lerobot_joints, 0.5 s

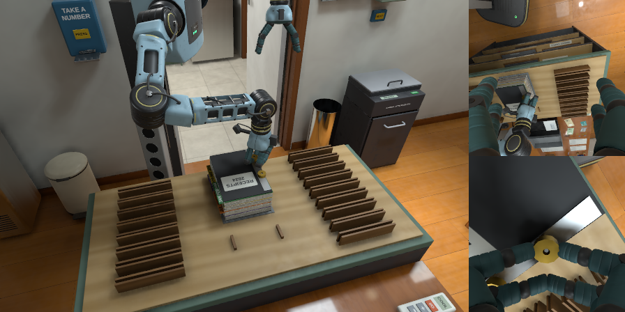R joints 12 67 -29 110 63 -84 -44, 395 -357 101, 0 1 -100, 28 96 0, 18, tips 19 -17 107, 19 17 108, -19 5 104, -19 -5 104. L joints 117 13 -100 95 -64 71 91, 419 -71 372, 5 -23 -97, 97 23 0, 112, tips 19 66 131, 19 -66 131, -19 -66 131, -19 66 131. Torso joints 844. Base. Camera 449 -1105 768, -14 75 -65, 99 16 -2
{"right_j1.pos": 11.7, "right_j2.pos": 66.8, "right_j3.pos": -28.8, "right_j4.pos": 109.8, "right_j5.pos": 63.4, "right_j6.pos": -83.6, "right_j7.pos": -44.4, "right_grip.pos": 16, "right_thumb_x.pos": 18.6, "right_thumb_y.pos": -17.2, "right_thumb_z.pos": 107.2, "right_index_x.pos": 18.6, "right_index_y.pos": 16.6, "right_index_z.pos": 107.7, "right_middle_x.pos": -18.6, "right_middle_y.pos": 4.9, "right_middle_z.pos": 103.7, "right_ring_x.pos": -18.6, "right_ring_y.pos": -4.7, "right_ring_z.pos": 103.7, "left_j1.pos": 117.2, "left_j2.pos": 13.4, "left_j3.pos": -100.2, "left_j4.pos": 94.9, "left_j5.pos": -64.2, "left_j6.pos": 71.3, "left_j7.pos": 91.1, "left_grip.pos": 100, "left_thumb_x.pos": 18.6, "left_thumb_y.pos": 66.1, "left_thumb_z.pos": 131.0, "left_index_x.pos": 18.6, "left_index_y.pos": -66.1, "left_index_z.pos": 131.0, "left_middle_x.pos": -18.6, "left_middle_y.pos": -66.1, "left_middle_z.pos": 131.0, "left_ring_x.pos": -18.6, "left_ring_y.pos": 66.1, "left_ring_z.pos": 131.0, "t1.pos": 844.2, "forward.pos": 0.0, "left.pos": 0.0, "turn_left.pos": 0.0}

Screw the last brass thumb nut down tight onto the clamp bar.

{"right_j1.pos": -0.4, "right_j2.pos": 66.4, "right_j3.pos": -16.4, "right_j4.pos": 112.4, "right_j5.pos": 62.0, "right_j6.pos": -84.6, "right_j7.pos": 20.9, "right_grip.pos": 2, "right_thumb_x.pos": 18.6, "right_thumb_y.pos": -2.2, "right_thumb_z.pos": 97.2, "right_index_x.pos": 18.6, "right_index_y.pos": -5.4, "right_index_z.pos": 87.7, "right_middle_x.pos": -18.6, "right_middle_y.pos": -8.1, "right_middle_z.pos": 91.9, "right_ring_x.pos": -18.6, "right_ring_y.pos": 7.9, "right_ring_z.pos": 91.8, "left_j1.pos": 117.3, "left_j2.pos": 13.5, "left_j3.pos": -100.2, "left_j4.pos": 95.0, "left_j5.pos": -64.2, "left_j6.pos": 71.3, "left_j7.pos": 91.2, "left_grip.pos": 100, "left_thumb_x.pos": 18.6, "left_thumb_y.pos": 66.1, "left_thumb_z.pos": 131.0, "left_index_x.pos": 18.6, "left_index_y.pos": -66.1, "left_index_z.pos": 131.0, "left_middle_x.pos": -18.6, "left_middle_y.pos": -66.1, "left_middle_z.pos": 131.0, "left_ring_x.pos": -18.6, "left_ring_y.pos": 66.1, "left_ring_z.pos": 131.0, "t1.pos": 843.9, "forward.pos": 0.1, "left.pos": 0.0, "turn_left.pos": 0.0}
